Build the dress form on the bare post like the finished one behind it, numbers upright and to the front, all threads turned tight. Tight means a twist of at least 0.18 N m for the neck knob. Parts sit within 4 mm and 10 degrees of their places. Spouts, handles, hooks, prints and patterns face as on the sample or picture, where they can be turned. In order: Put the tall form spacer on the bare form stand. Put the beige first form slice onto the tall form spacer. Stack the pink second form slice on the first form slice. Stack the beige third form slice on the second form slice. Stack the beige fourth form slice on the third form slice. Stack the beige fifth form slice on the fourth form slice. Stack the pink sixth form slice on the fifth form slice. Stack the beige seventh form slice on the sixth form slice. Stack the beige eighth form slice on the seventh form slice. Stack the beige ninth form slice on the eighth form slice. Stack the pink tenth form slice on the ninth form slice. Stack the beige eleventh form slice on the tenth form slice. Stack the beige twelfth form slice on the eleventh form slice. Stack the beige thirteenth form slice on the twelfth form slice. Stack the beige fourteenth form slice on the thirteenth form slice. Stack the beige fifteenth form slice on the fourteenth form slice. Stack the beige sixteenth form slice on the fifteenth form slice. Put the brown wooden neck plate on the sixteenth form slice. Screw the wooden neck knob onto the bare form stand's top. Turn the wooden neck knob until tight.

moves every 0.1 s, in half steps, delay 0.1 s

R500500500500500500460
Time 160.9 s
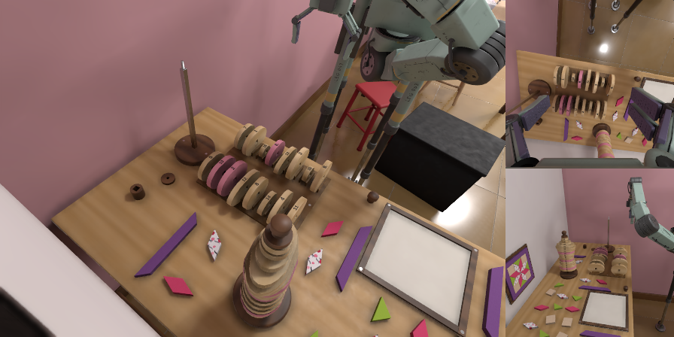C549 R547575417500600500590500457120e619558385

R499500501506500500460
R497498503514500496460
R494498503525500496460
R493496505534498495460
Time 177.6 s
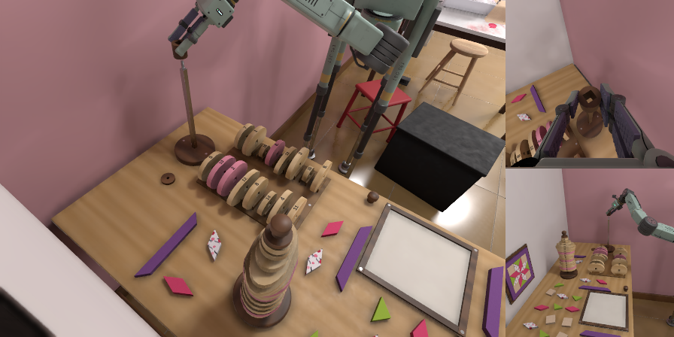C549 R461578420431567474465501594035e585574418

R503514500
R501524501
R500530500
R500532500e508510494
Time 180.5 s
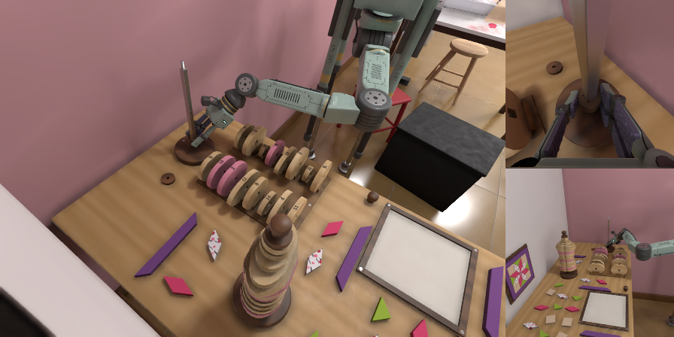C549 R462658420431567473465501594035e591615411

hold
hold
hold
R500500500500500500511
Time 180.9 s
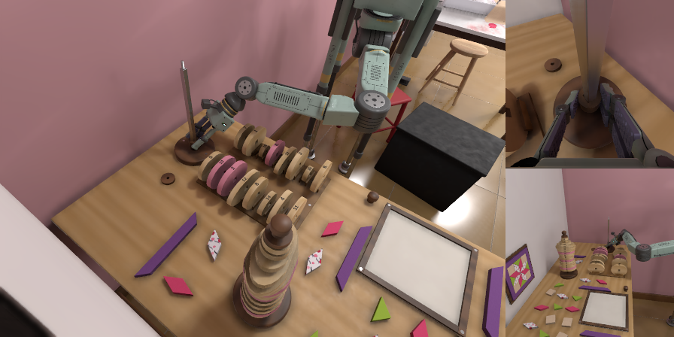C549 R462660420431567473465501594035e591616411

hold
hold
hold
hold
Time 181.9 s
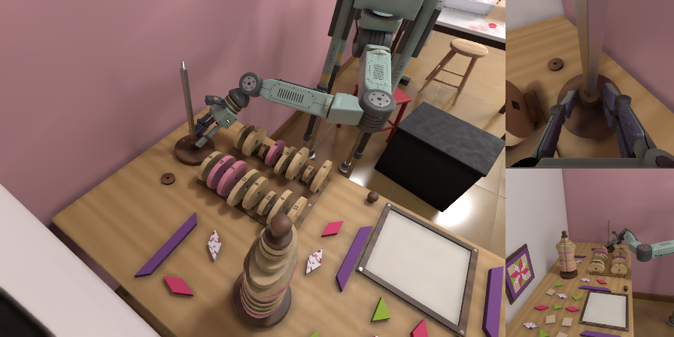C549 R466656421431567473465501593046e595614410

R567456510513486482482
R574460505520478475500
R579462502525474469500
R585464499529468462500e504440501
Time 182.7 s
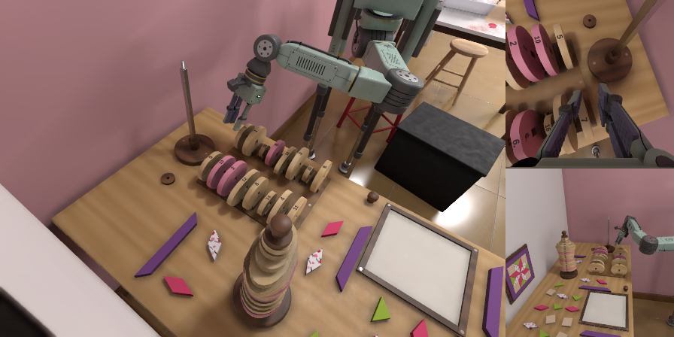C549 R496640423467593481437494577028e602596409

R562492494528470463500e489484503
R551502495524474468500
R538508497517480475500
R520514499511488485500
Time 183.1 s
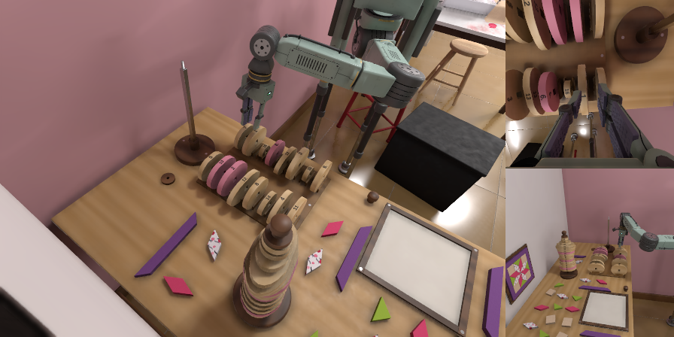C549 R509639422494600495421498561028e601592410

R507516501
hold
R500504500
hold
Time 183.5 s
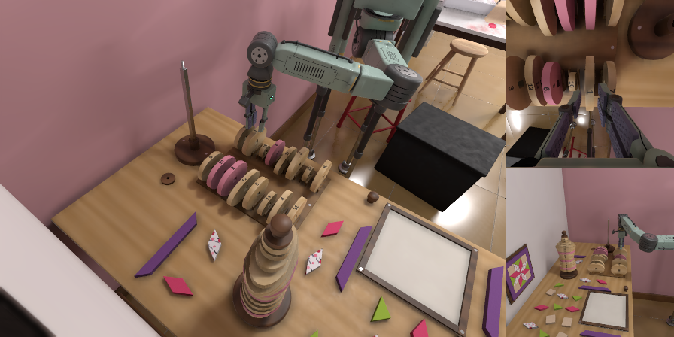C549 R512641422500600500418500557028e600594409

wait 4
R500508500
R500518500500500500497
R500530500
R499536499
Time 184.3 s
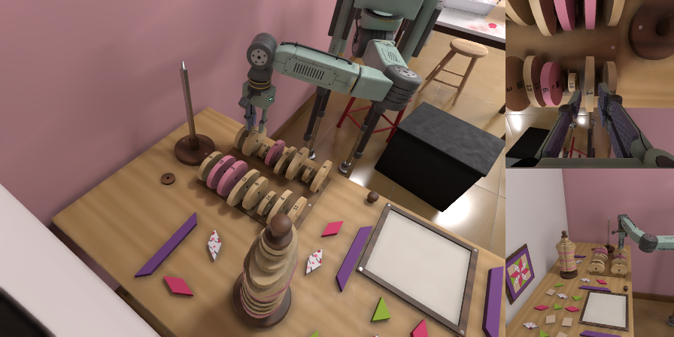C549 R512643422500600500418500557028e600595409

R500532500
R500520500e500504500
hold
R500502500
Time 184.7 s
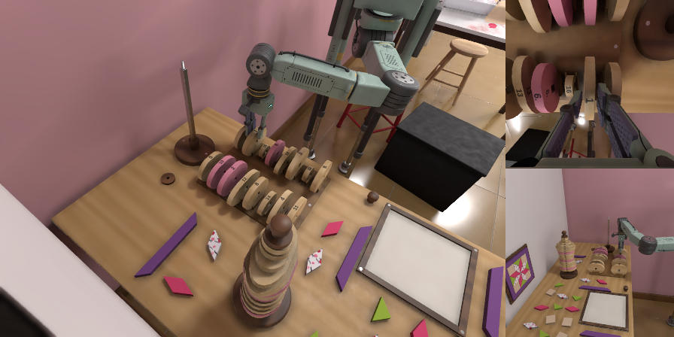C549 R512649422500600500418500557025e600598409

hold
R500500500500500500483
hold
R500502500
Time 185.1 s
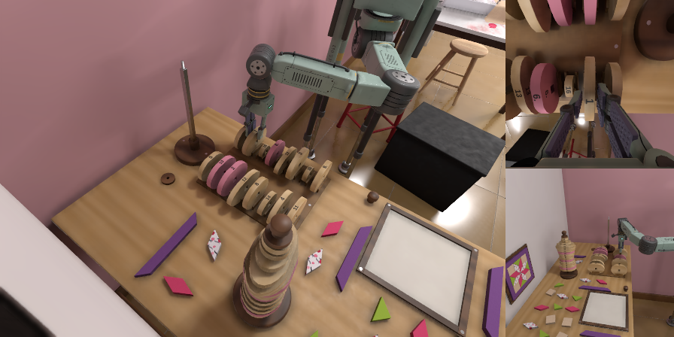C549 R512649422500600500418500557023e601598409

hold
hold
hold
hold
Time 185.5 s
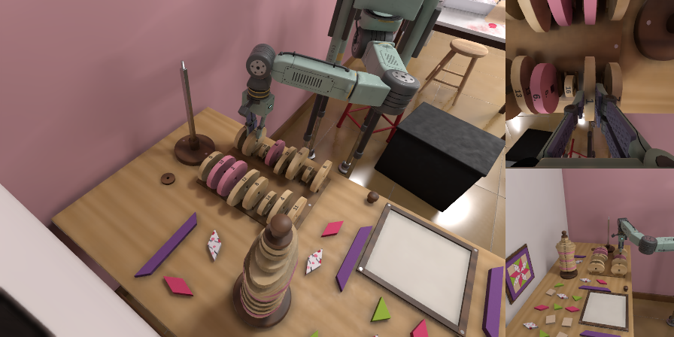C549 R512649422500600500418500557015e601598409

hold
hold
hold
R500492500
R500478500
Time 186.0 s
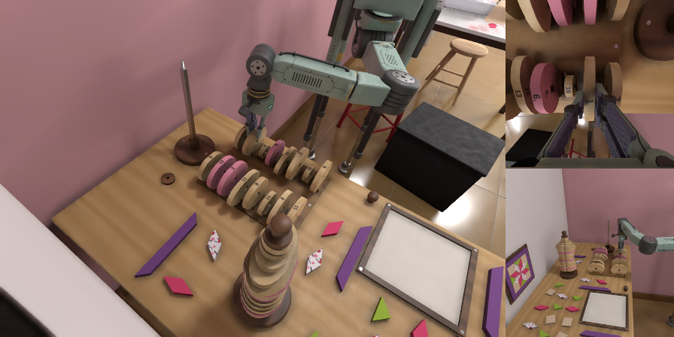C549 R512649422500600500418500557015e601598409

R500456500
R500438500499500501500
R501426499498494511500e517464502
R504418496497486521500e537462501
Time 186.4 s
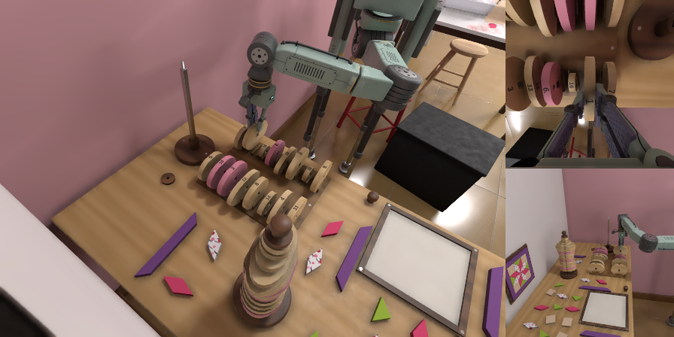C549 R512640422499600499418500557015e600594409

R503412494494476533500
R497412497493470540500
R492410500492468544500
R486408503492466550500e557486503
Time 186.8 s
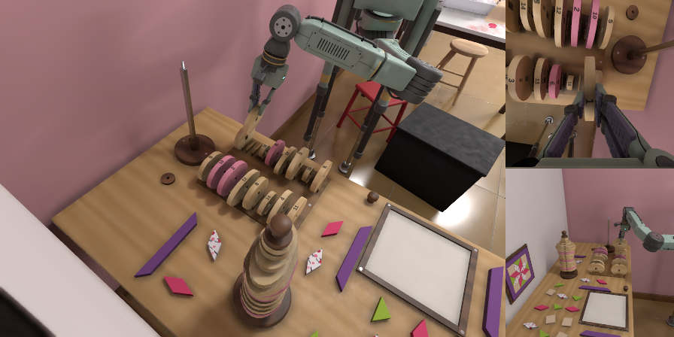C549 R512622421476597493411481542015e610589409

R479408505491464551500e550482505
R475410507491464551500e536482505
R468412509491464551500e522482506
R464416510491464551500e506480505
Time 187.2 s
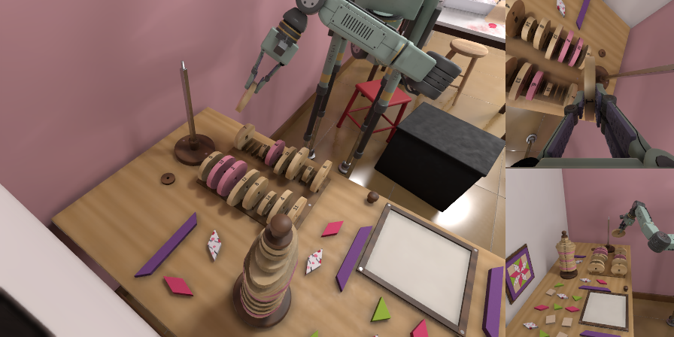C549 R507603422447582477415451522015e620585410

R457422512491464551500e490478505
R451424515491464551500e475476504
R447434514491464551500e456474506
R444442511491462551500
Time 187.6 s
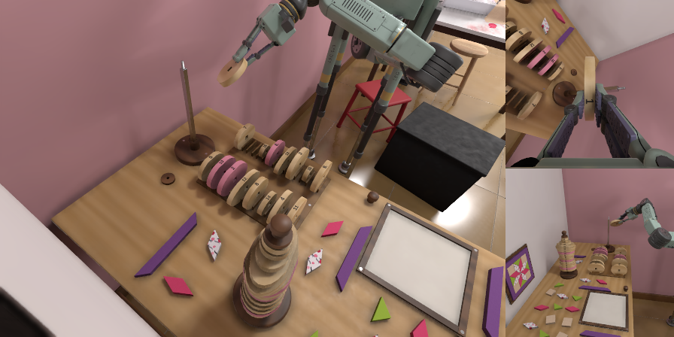C549 R498587425430557456435425506015e618580411

R438454511491462551500
R435466512491464551500
R431482510490466550500
R428496508491468549500
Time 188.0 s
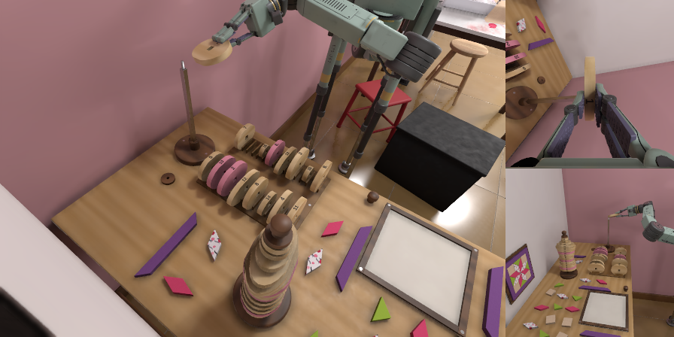C549 R485578427429528435465406498015e603576413

R428512505492470541500
R432524503493474534500
R442530501496480526500e415522528
R453532501497486519500e436522523
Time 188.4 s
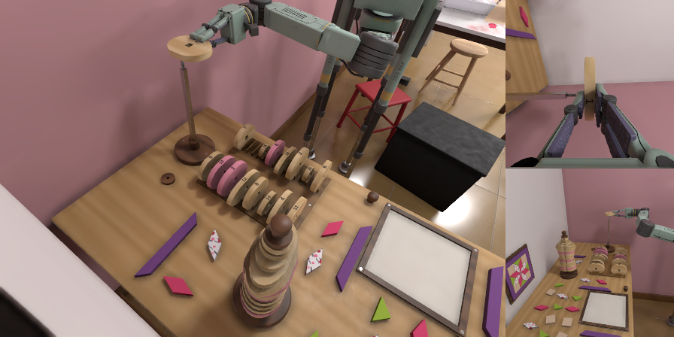C549 R471581428439505421493400499015e580578418

R473528500498494511500e464518513
R492520500
hold
hold
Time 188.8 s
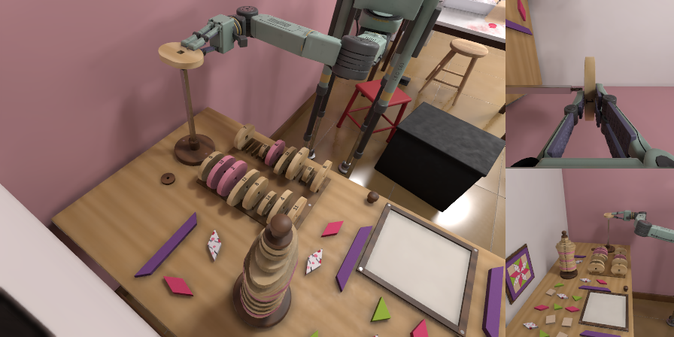C549 R466586428442500418500400500015e572582421

hold
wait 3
R500508500
R500516500
R500524500
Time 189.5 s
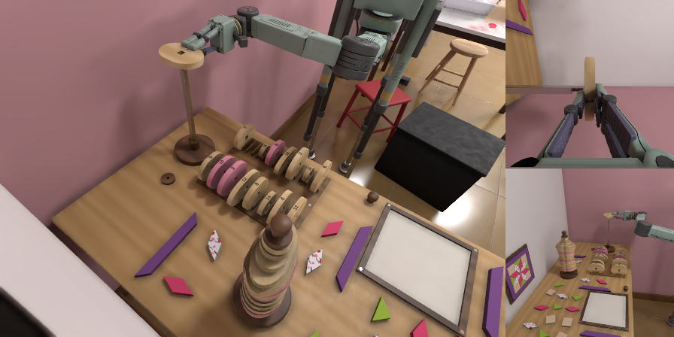C549 R466586428442500418500400500015e572582421

R499528499
R500530500
R500526500
R500516500
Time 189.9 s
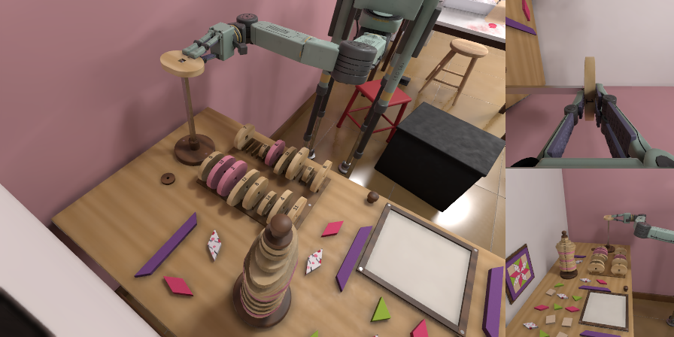C549 R466592428442500418500400500015e571585421

hold
hold
hold
R501516499
R501536499e499510499
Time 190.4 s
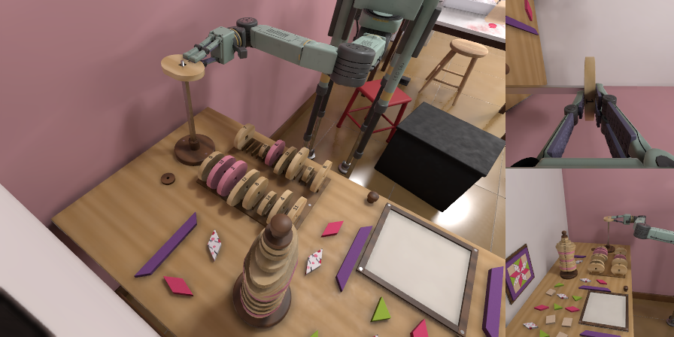C549 R466594428442500418500400500015e571586421

R500564500
R500584500
R500604500e490550496
R500616500e487556499
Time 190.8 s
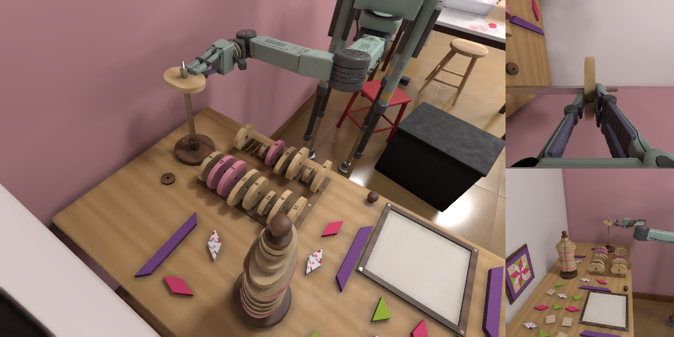C549 R466605428442500418500400500015e570592420

R500620500e483558504
R500622500503500500500
R500618500
R500616500e489566509
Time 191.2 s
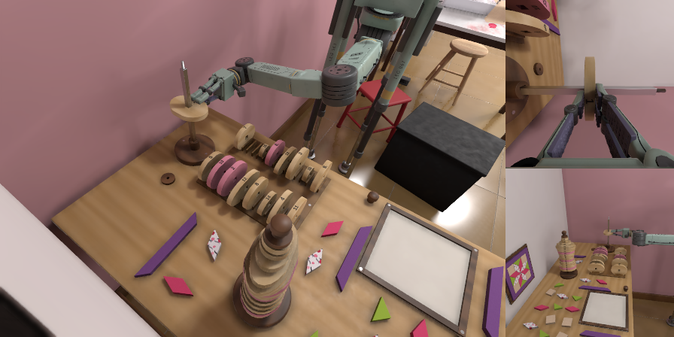C549 R466629428442500418500400500015e567603421

R500598500e488550510
R500582500e492544509
R500556500e492528509
R503546500e497524506
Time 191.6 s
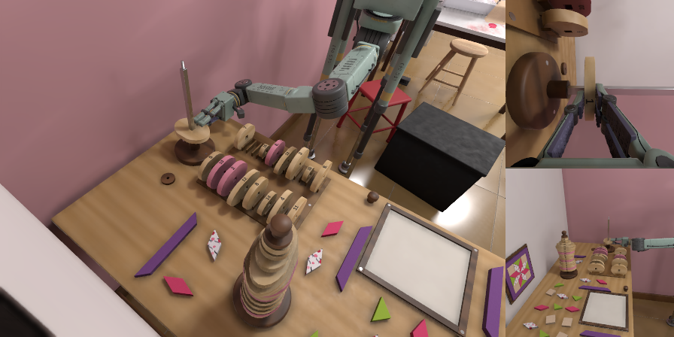C549 R466650428442500418500400499015e565615423

R500526500
R500514500
hold
hold
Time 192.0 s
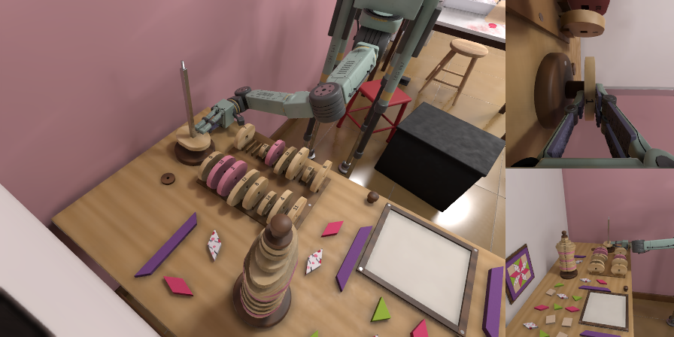C549 R466657428442501418500400499015e564619424

R500500500
hold
R500500500500500500511
hold
hold
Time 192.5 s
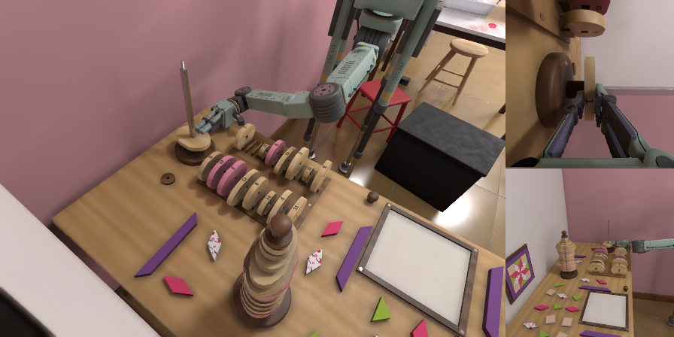C549 R466657428442501418500400499017e564619424

hold
hold
hold
R505500507
R511500515
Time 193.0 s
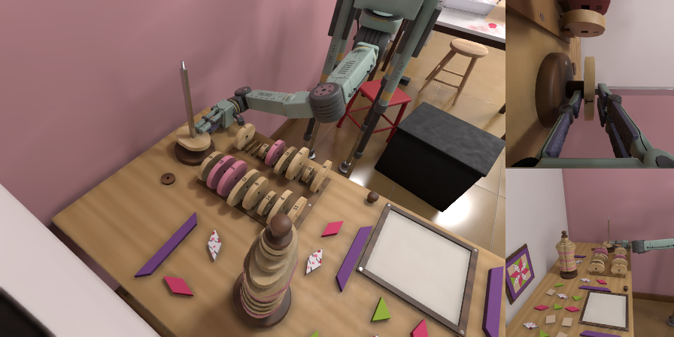C549 R466657428442501418500400499026e564619424

R517500523
R520500526
R523500532
R526500534499500499500e494500503
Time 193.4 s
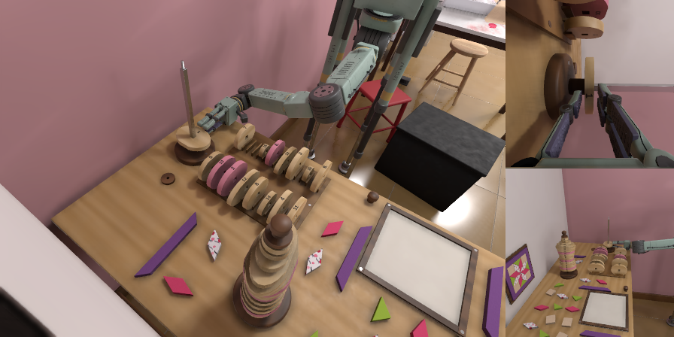C549 R470657433442501418500400499026e564620424

R525494526500506492500e507484493
R523486513502512483500e525468479
R523476499504518474500e545446465
R522472488507522469500e563430457
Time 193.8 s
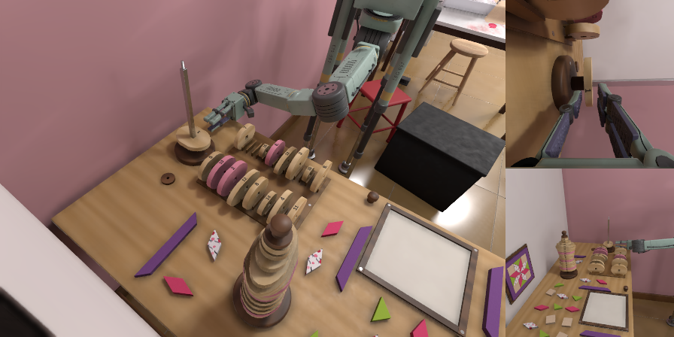C549 R475655437438506422492400499026e566617422

R523468475508528461500
R523468469508530456500
R522464458508534453500
R522466452509536451500e610374486
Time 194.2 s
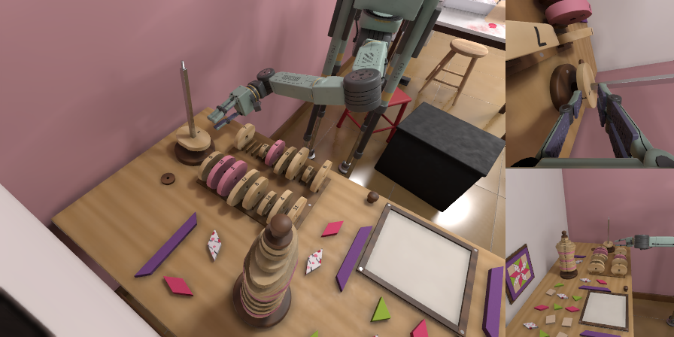C549 R480649432429529436463407498026e581600414

R524468441509536449500e610384498
R524468438510536447500e602418504
R522470431510538447500e588450504
R522472431510536450500e557454511
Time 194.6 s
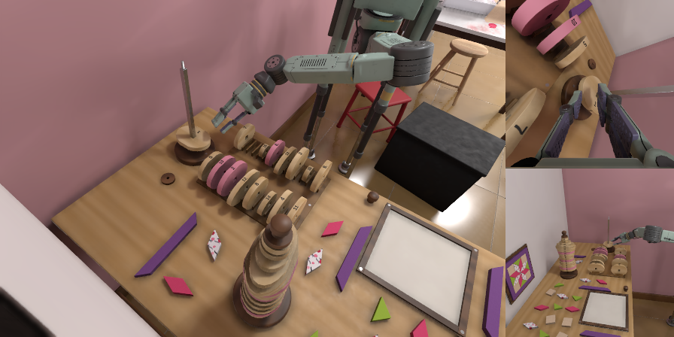C549 R484642420431559457433426506026e603579412

R521476427509536451500e528450517
R518480430509534454500e504488504
R519484425509536451500e485538487
R521492427512538448500e460558482
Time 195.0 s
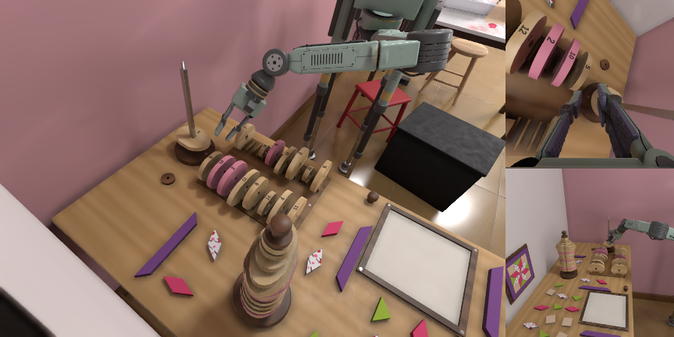C549 R488637405447581476415451521026e610572414

R521498427510538447500
R519498431508536450500
R518502435508534453500
R516506441506532457500
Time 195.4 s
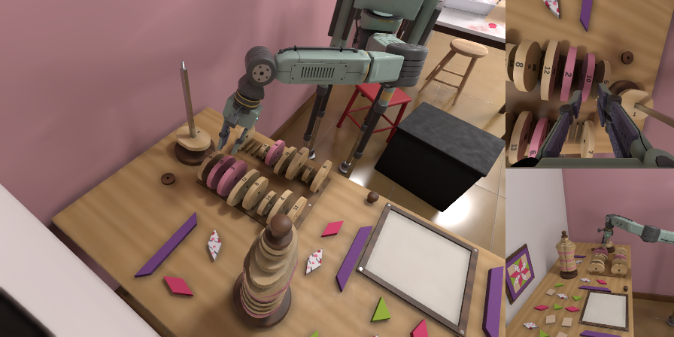C549 R493636390475596493411480541026e599580413

R513512450505528462500
R510512463501522469500
R506514476499512480500
R502518489498506490500
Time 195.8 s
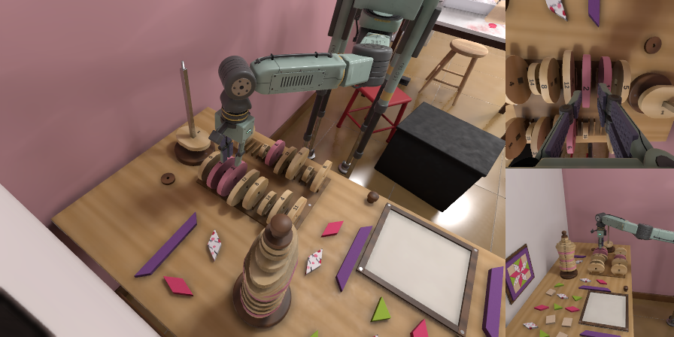C549 R495638381498600501418498556026e580584417

R501514496
hold
R500500500
hold
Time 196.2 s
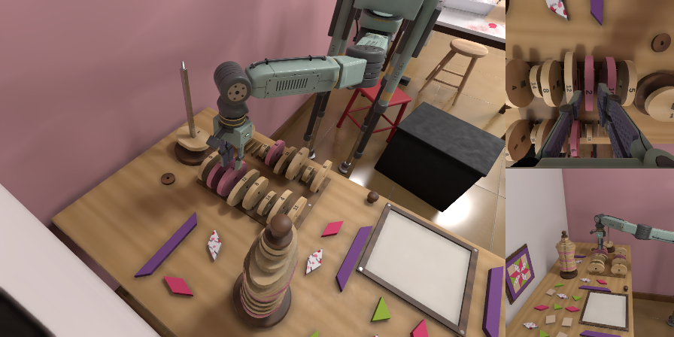C549 R495640380500600500418500558026e577585418

hold
hold
R500508500
R501518499
R501528499e503506497
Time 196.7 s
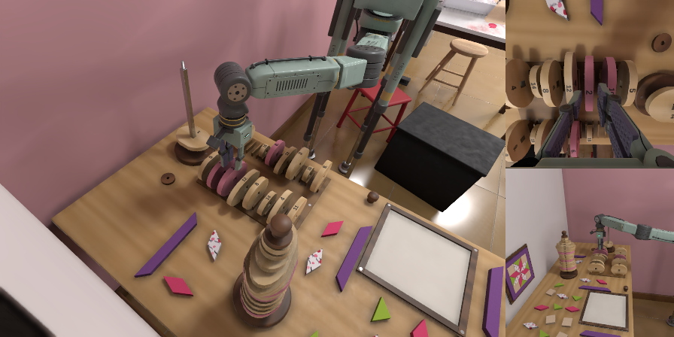C549 R495641380500600500418500558026e577585418

R500530497
R499528499
R500524500
R500518500
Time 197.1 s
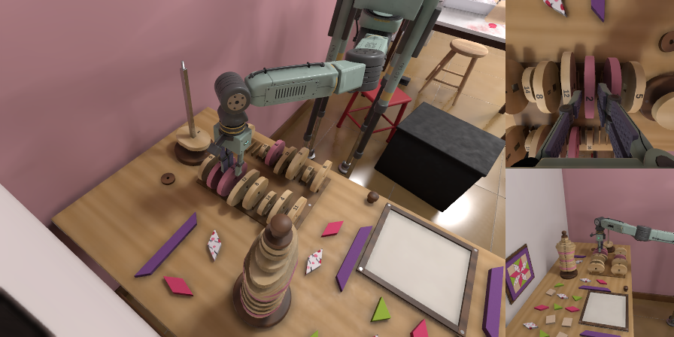C549 R495647380500600500418500558026e577587417

R500510500
R500504500
hold
hold
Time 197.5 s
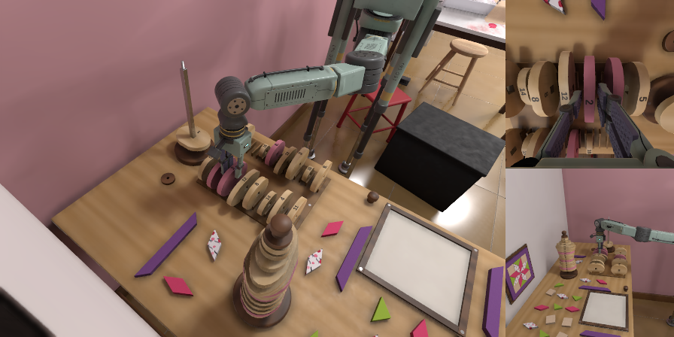C549 R495649380500600500418500557026e578589417

R500500500500500500482
hold
hold
hold
hold
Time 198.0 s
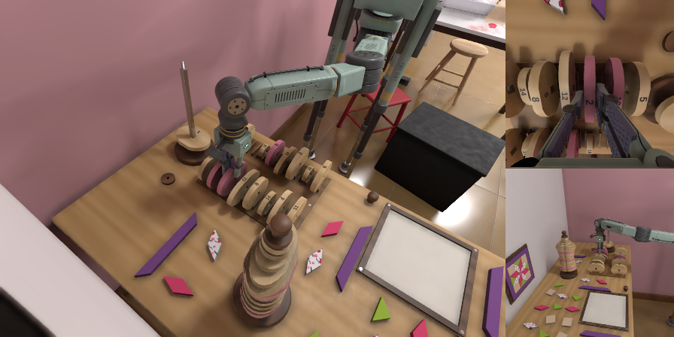C549 R495649380500600500418500557016e578589417

hold
hold
hold
hold
